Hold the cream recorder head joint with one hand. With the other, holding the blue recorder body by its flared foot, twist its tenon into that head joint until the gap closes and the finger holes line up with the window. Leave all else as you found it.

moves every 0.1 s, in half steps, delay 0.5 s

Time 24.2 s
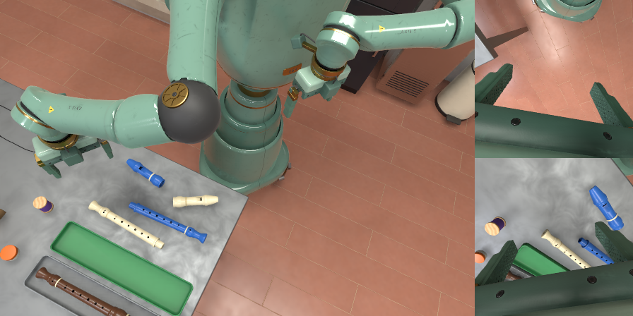C563 R429682333500600500589500545110e494600318 L562661367501600500589499546110e632598380

hold
R500498500 L499502502e498492499
Re501502498 L499506502e496478498
Re502504496 L500514500e495472496
Re502506496 L500520500e493478495
Re502506494 L502526501e493490495
R499496502e500508494 L502532501502500501500e499510493
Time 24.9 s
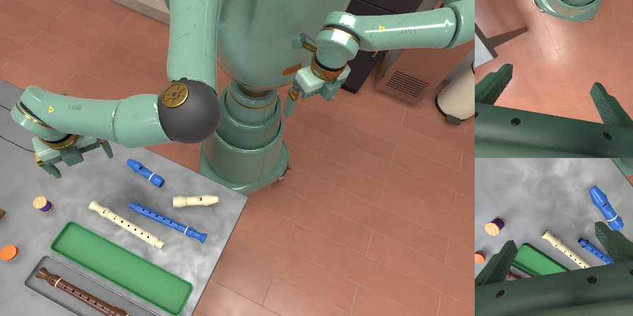C563 R429682333500600500589500545110e494600318 L562661367501600500589499546110e632598380

Re501512492 L500540500e502534490
Re501512492 L502544496504500502500e505546489
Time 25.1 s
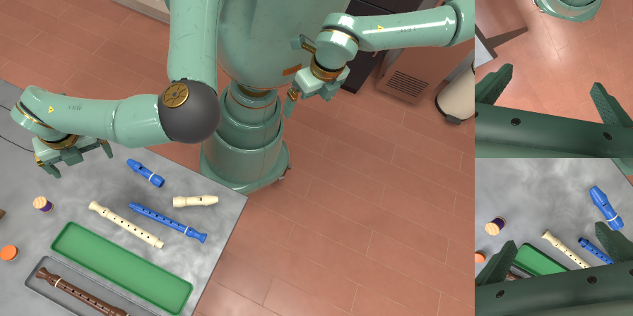C563 R429682333500600500589500545110e495600318 L562662367501600500589499546110e631596380

Re501512492 L502548496504500502500e506552490
Re501512492 L503550499504500502500e506552490
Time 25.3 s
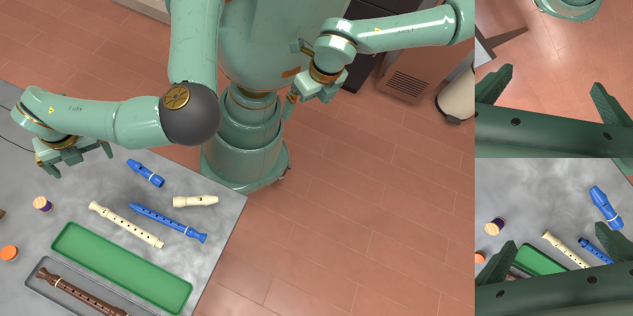C563 R429682333500600500589500545110e495601318 L562665367501600500589499546110e630593380

Re501514492 L503550499504500502500e506552490
R501500503e501514492 L501548498504500502500e507552488
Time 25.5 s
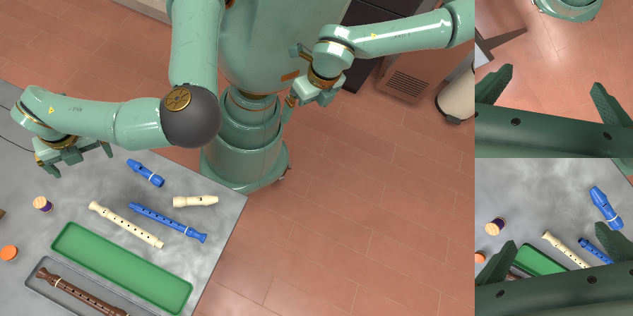C563 R429682334500600500589500545110e495602317 L562669367501600501589499546110e630594379

Re501514492 L502544496503500503500e507552488
Re501514492 L501542498e507548488
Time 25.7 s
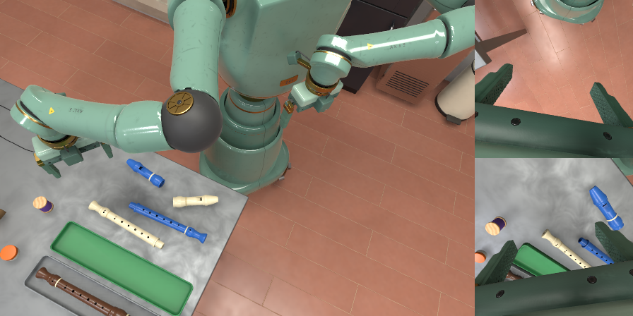C563 R429682333500600500589500545110e495603316 L562674366500600502589499546110e630599378

R500500500e500514494 L503536499502500501500e506540492
Re500510496 L500530500502500501500e503534493
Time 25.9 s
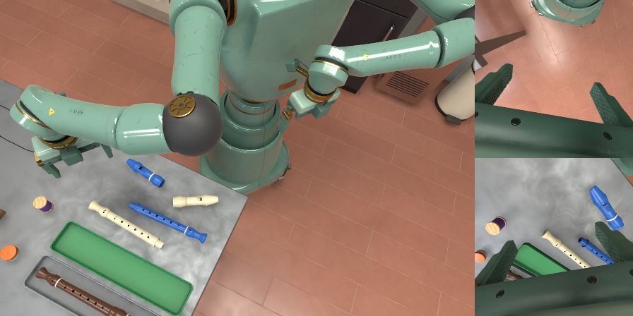C563 R429682333500600500589500545110e495604315 L562680366499600504589499546110e631605377

Re500508496 L500522500502500501500e502526494
R499502502 L500516500502500501500
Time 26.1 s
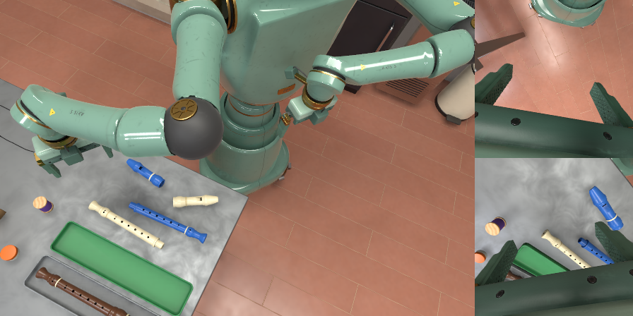C563 R429682334500600500589500545110e496606315 L562685366499600505589499546110e632610375

L500506500
hold
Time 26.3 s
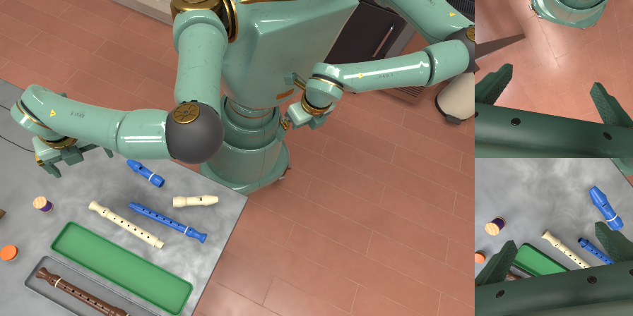C563 R429682333500600500589500545110e496607314 L563689365498600506589499546110e633615374

hold
hold
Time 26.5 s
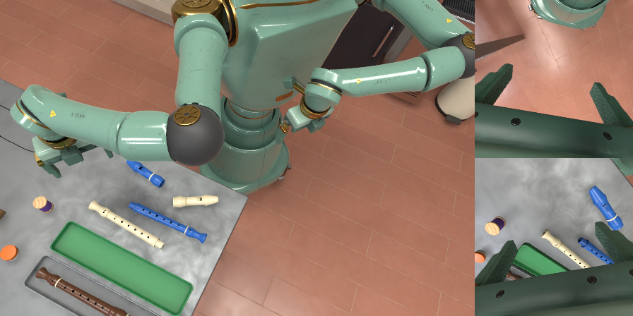C563 R429682333500600500589500545110e496608313 L563692365497600506589499546110e633619373

hold
R507502499498494499500 L501502487500510500500
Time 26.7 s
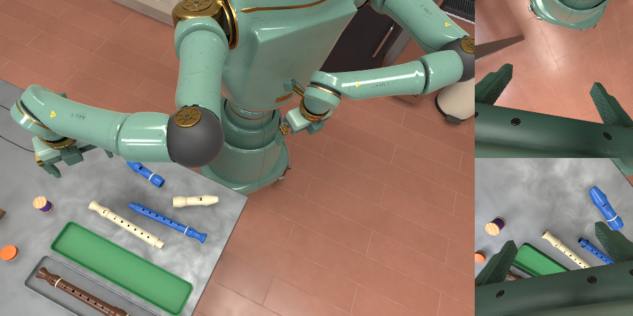C563 R429682333500600500589500545110e496609313 L563693365497600507589499546110e633621373

R518506494496486498500 L498502473500522500500
R534514486493472495500 L489506452500538500500
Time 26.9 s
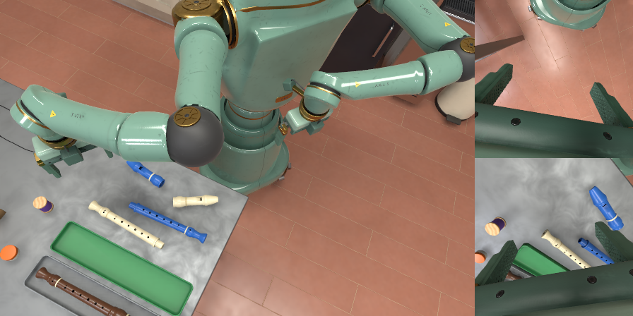C563 R429682334500600500589500545110e496609313 L562693365497600507589499546110e633621373

R549520481490460494500 L480510438498554499500
R566526477487454490500 L466512430496566500500
R576528473487452488485 L452514426488572502500e442548483
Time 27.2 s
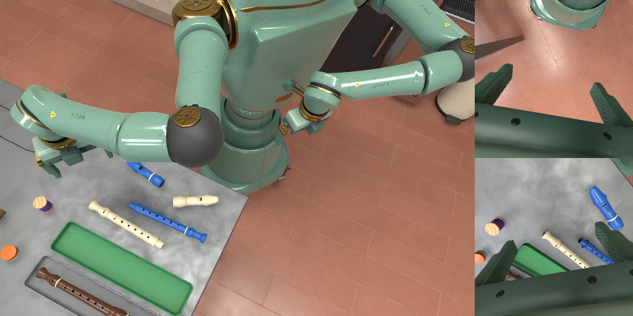C563 R429682333500600500589500545110e496609313 L563693365497600507589499546110e633621373

R580530473490450487500 L440516426480574502500
R582532473491450485473 L431518426472572506486
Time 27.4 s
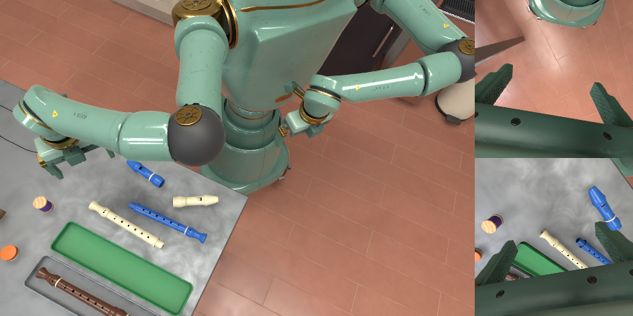C563 R431683333501600499587500549110e497609313 L562694363498600508592499539110e632622372

R582530473491450485500 L422516433466572514500
R583530476493450486486e525486508 L416514442461572521487
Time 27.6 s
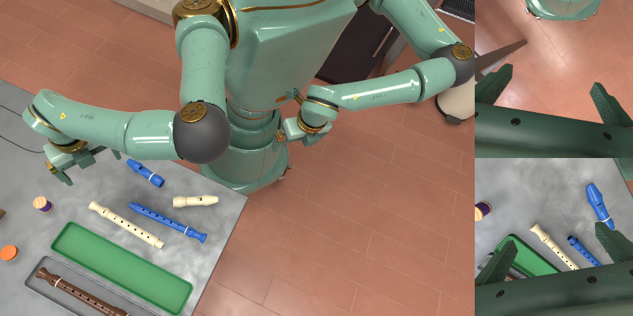C563 R436685331504600496579500561110e499607314 L561695356500600508598499521110e629625371

R583530476493450484500 L413512449461572527500
R582530475496450483485 L409512454466572531486
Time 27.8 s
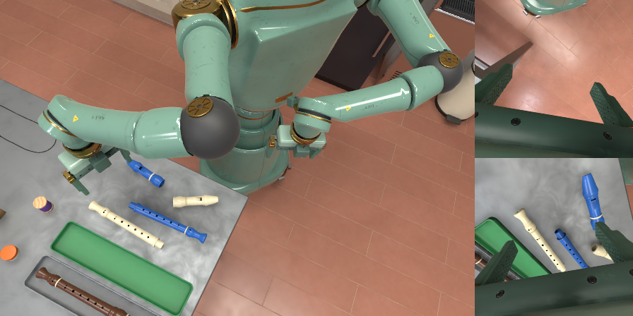C563 R444688328509599492567500574107e503604315 L556696348501600505600500495110e623630369

R571526480498452484500 L408512460470574535500
R561520484500458485500 L413508464473572539487
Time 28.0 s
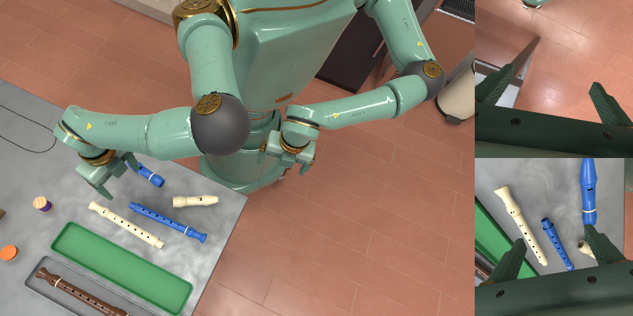C563 R452691325515598491552500585080e506603315 L549698340499600497595500469096e616635368

R541514491498468488500 L427506472480568537500
R526508495499480493500 L441504480486562533500
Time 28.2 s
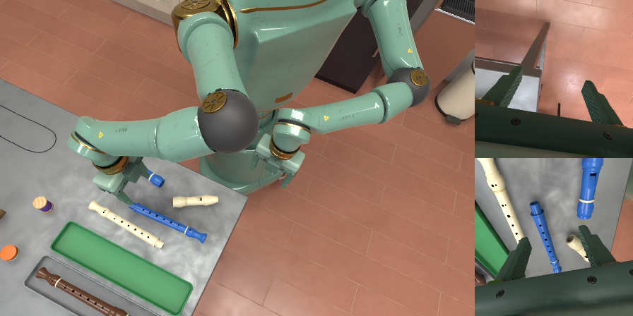C563 R461695323521597492535500594066e509602316 L541700334490599486583501445083e613642368

R512504498500490496500 L460502488492546525500
L474500494495530517500
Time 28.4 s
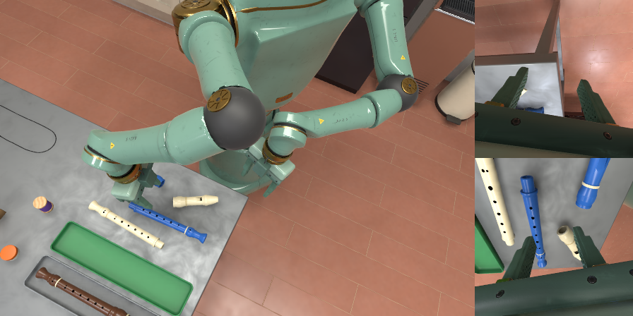C563 R470698320528596495517500598051e512602317 L531702329475595480566501425069e610649370

L487498499
L496498500498504504500
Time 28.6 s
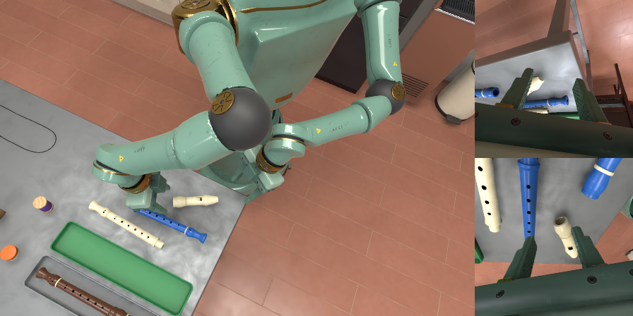C563 R477701318534594500501499600051e513602317 L522703325458589481543501410056e608656372

hold
hold
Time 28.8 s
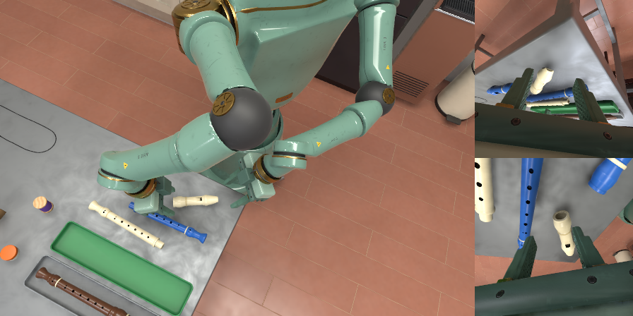C563 R480702317536593502493500600051e514602317 L516704323444582489521501402056e603659374

R505512515500502500500
R511528526
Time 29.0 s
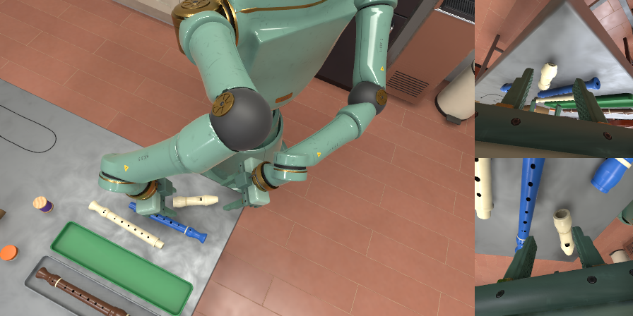C563 R480702317537593503491500600051e513602317 L513704322438578495509501400056e600661374

R514544523
R513550512
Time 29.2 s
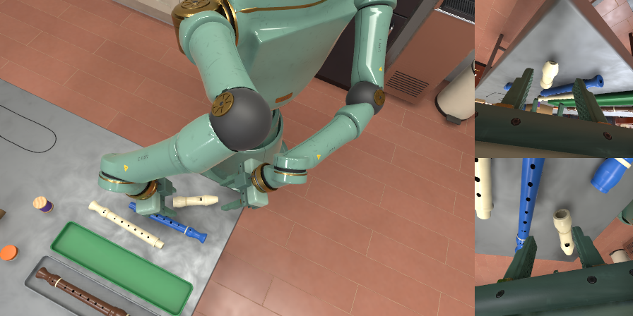C563 R480702317537593503491500600051e513602317 L512704322437578496507500400056e599661375

R508540506
R506526502
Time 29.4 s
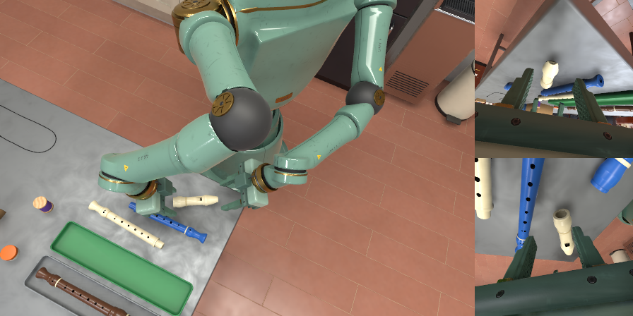C563 R480702317537593503491500600051e513602317 L512704322437577496507500400056e599661375

R504512502
hold
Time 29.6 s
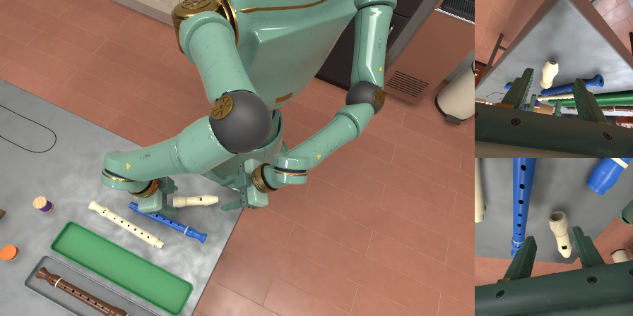C563 R481705320537593503492500600051e514604317 L512704322437577496507500400056e599661375

hold
hold
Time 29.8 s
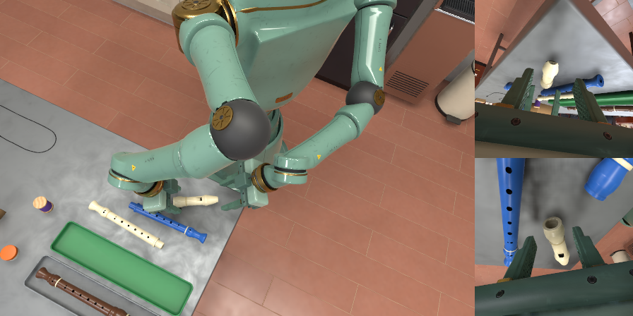C563 R482710321537593503492500600051e514609316 L512704322437577496507500400056e599661375

hold
hold
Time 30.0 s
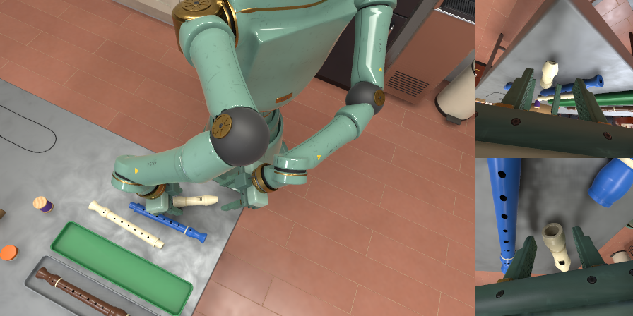C563 R483713322537593503492500600051e514611315 L512704322437577496507500400056e599661375

R499498502
hold
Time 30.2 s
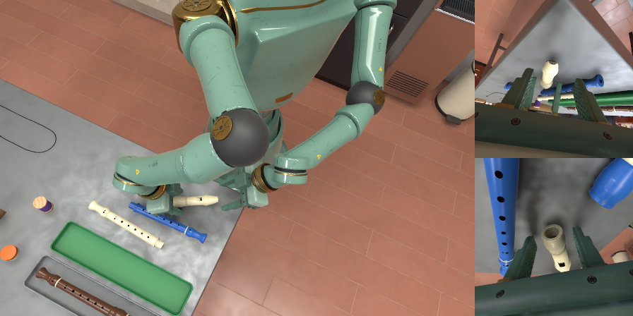C563 R483714322537593503492500600051e514612315 L512704322437577496507500400056e599661375

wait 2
R500498500500500500460 L501500503
R500496500500500500460 L502500505
R502482501500500500460 L504500506
R509466504500502500490 L503502508500502500500
R534454506500502500490e532450522 L503502508
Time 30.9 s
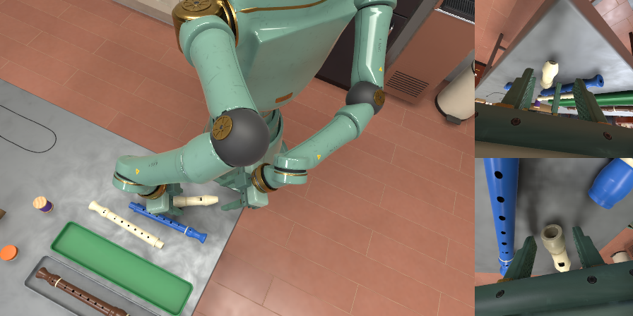C563 R483714322537593503492500600051e514612315 L512704322437577496507500400056e599661375

R560452507500502500490e554448533 L503500508
R578468510e575466539
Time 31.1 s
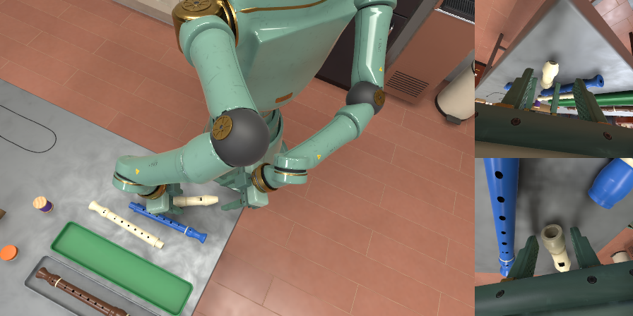C563 R483713322537593503492500600031e514612315 L512704323437577496507500400056e599661375

R582488512
R566496508501502498500
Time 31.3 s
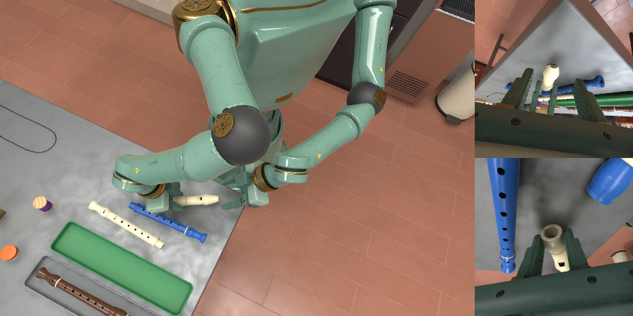C563 R483711322537593503493500600028e515610315 L513704323437577496507500400056e600662375

R541498506
R518498503
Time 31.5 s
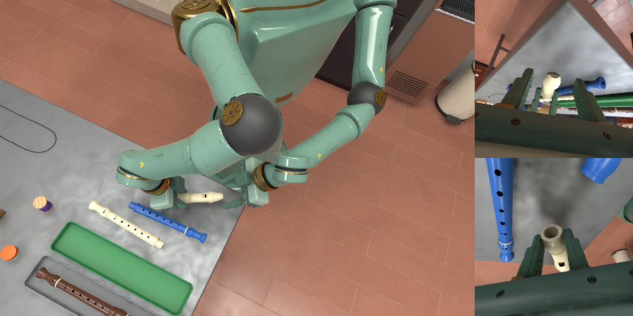C563 R488706322537593502493500600028e518606317 L513705324437577496506500400056e601662375

hold
L500500500
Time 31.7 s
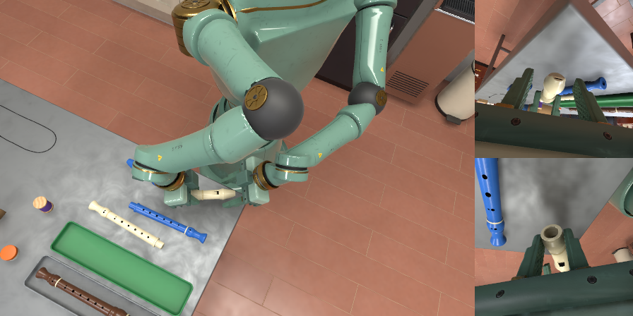C563 R496704323536593502494500600028e526602322 L513705324437577496506500400056e601662375

R499500502
L500498500500500500480
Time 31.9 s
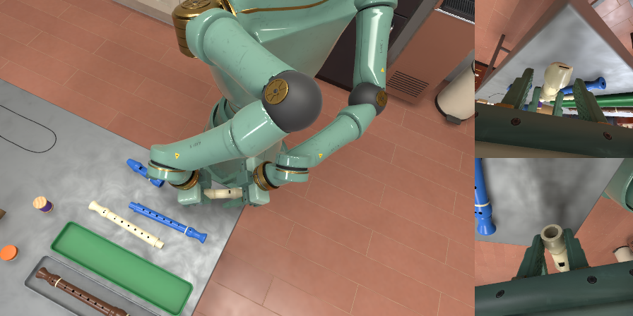C563 R503703324537593502495500600028e533601326 L513705324437577496506500400056e601662375

hold
hold
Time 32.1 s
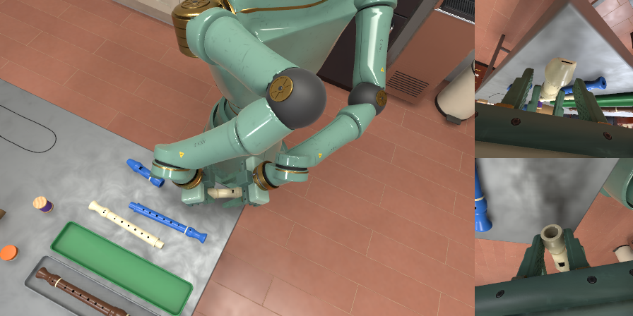C563 R504703324537593502495500600028e535601327 L513705324437577496506500400056e601662375

L499498502500500500464
hold
hold
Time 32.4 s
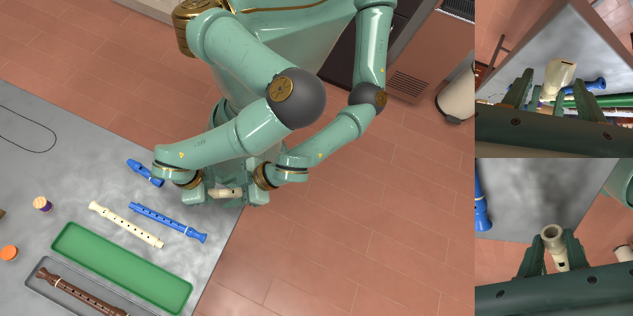C563 R504703324537593502495500600028e535601327 L513705324437577496506500400056e601662375

hold
hold
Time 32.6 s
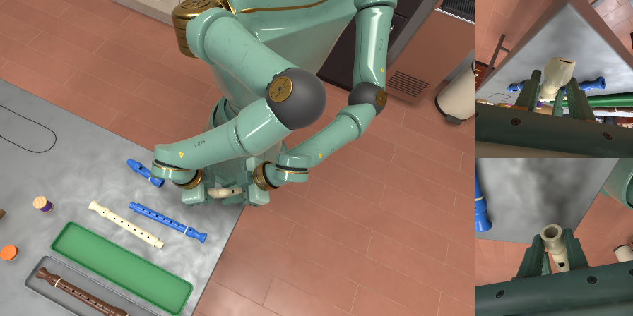C563 R504704324537593502495500600028e534601327 L513705324437577496506500400036e601662375

hold
hold
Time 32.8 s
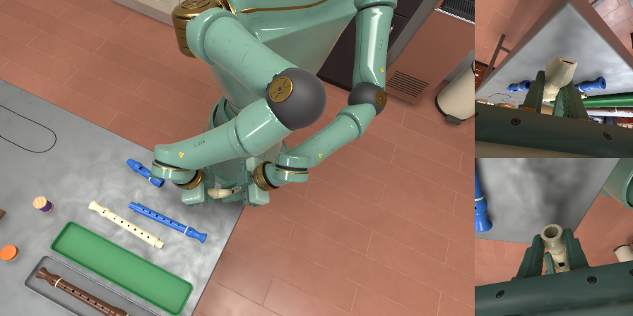C563 R504704324537593502495500600028e534601327 L513705324437577496506500400023e601662375

hold
L499496502
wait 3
R500500500500500500519
hold
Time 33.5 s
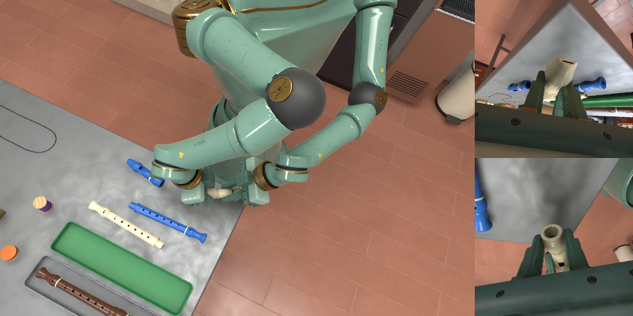C563 R504703324537593502495500600028e534601327 L513705324437577497506500400023e601662375

hold
hold
R493492501
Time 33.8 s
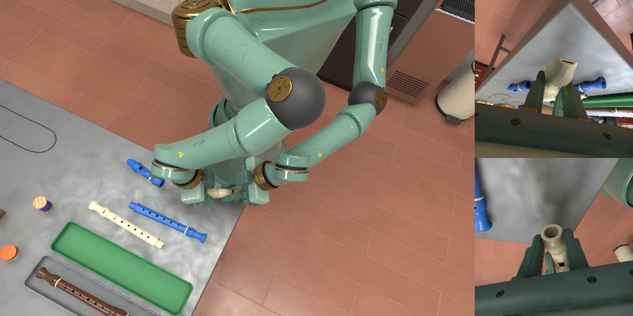C563 R504703324537593502495500600028e534601327 L513704324437578496506500400023e601662375

R478478500
R461466495499502502500
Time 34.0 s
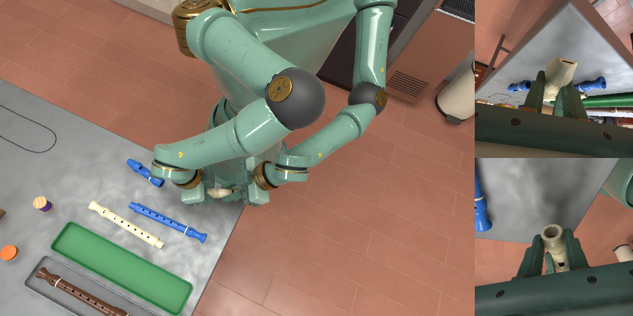C563 R504703324537593502495500600043e534601327 L513704324437578496506500400023e601662375

R450456484499508502500
R461468464500518504500
R487496436501532509500
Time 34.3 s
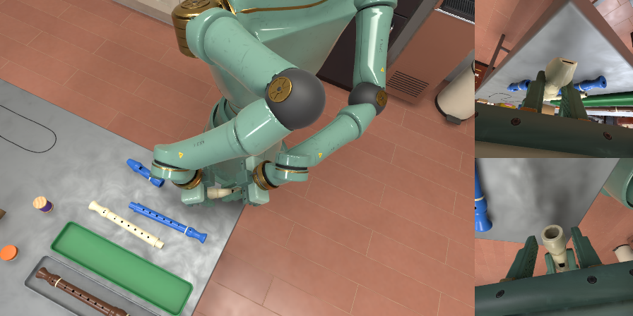C563 R504703324537593502495500600047e534601327 L513704324437577496506500400023e601662375

R508520417503542514500e550544510 Le498500499
R518530408502548516500e561558514
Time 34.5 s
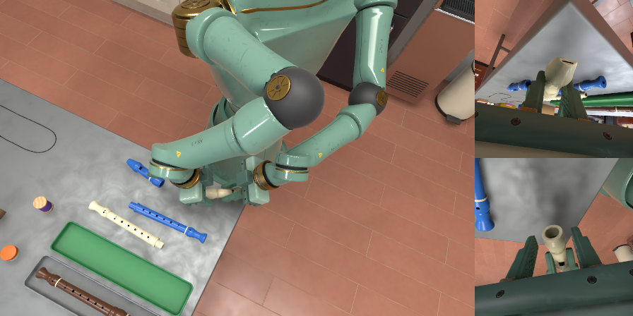C563 R502702324537593502495500600047e533599326 L513704324437577496506500400023e601662375

R518526419501544513500e550554514 Le500498500
R515520443501532509500e536538513
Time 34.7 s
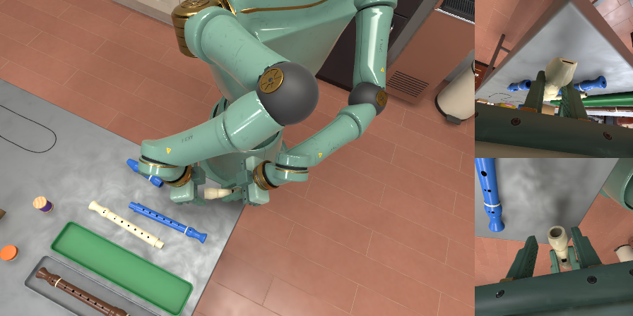C563 R497697323537593501497500600047e529596326 L513704324437577496506500400023e601662375

R508510469500518504500
R505506489499508502500
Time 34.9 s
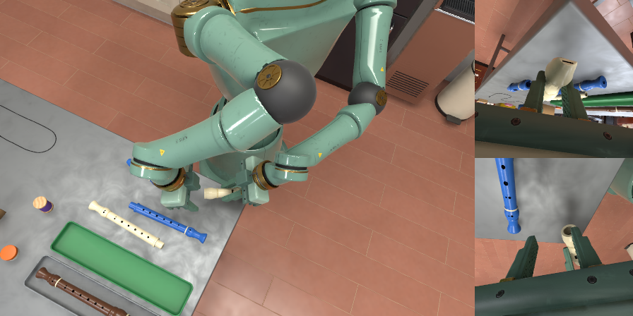C563 R495696316534594498508500600047e531597326 L513704324437577496506500400023e601662375

hold
R500500500
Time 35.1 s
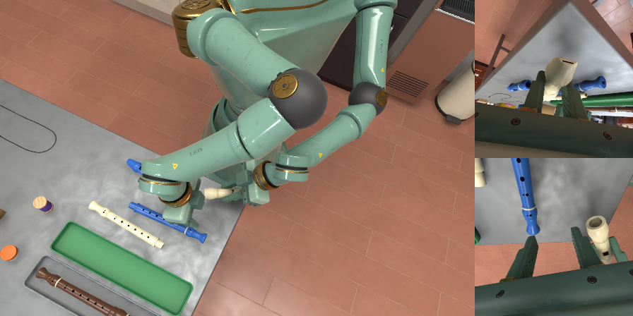C563 R496699307528596494525499597047e537603327 L513704324437577496506500400023e601662375

hold
R500506500
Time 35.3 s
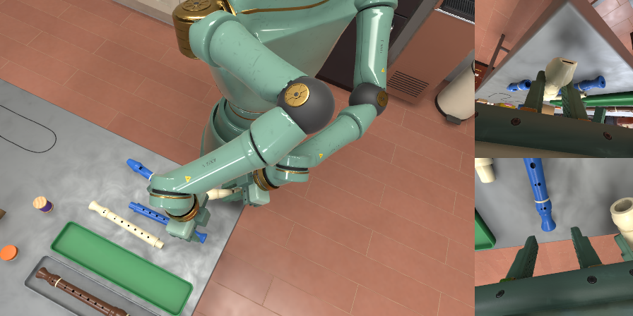C563 R498701300523597491537500593047e540607329 L513704324437577496506500400023e601661375

R503520499500502500500
R503538497
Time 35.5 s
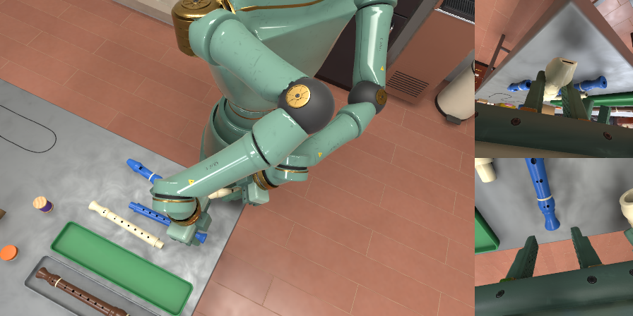C563 R498702299522597491540500592047e541609329 L513704324437577496506500400023e601662375

R506550496
R507548499
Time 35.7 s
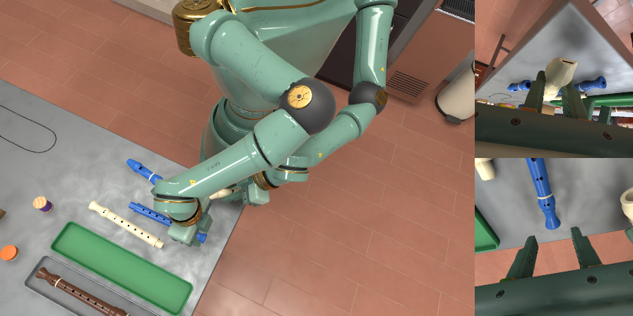C563 R499702298522597490540500592047e541609329 L513704324437577496506500400023e601662375

R504532500
R502516501
